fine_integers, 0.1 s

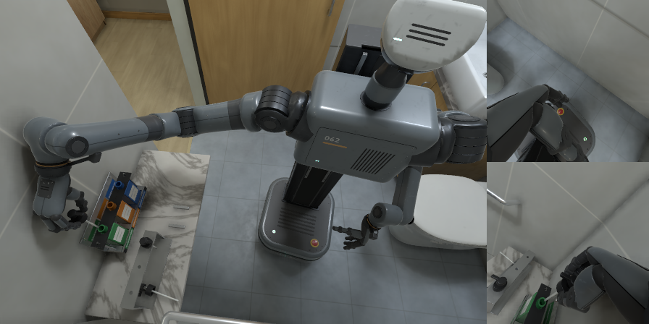R 457 -641 1095, 9 0 -100, 99 4 9, 24, tips 17 25 124, 25 65 125, 6 65 124, -14 43 56. L 195 139 662, 11 -76 -64, -26 -64 72, 96, tips 17 13 122, 29 -106 123, 6 -107 125, -18 -107 121. Base. Camera 510 -174 1700, -46 -15 -87, -28 96 -2
45691,-64097,109523,21225,22194,995,2384,1673,2472,12371,2511,6466,12483,560,6547,12425,-1357,4293,5618,19499,13851,66235,22595,-2420,2617,9600,1687,1263,12196,2906,-10597,12349,560,-10690,12459,-1799,-10702,12099,0,0,0

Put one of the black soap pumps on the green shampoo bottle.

45683,-64113,108212,21370,22147,914,833,1831,3936,12039,2411,5765,12285,560,5858,12165,-1342,4254,5650,19493,13857,66236,22594,-2421,2618,9600,1683,1261,12197,2905,-10594,12350,560,-10686,12460,-1799,-10705,12098,0,-1,-2
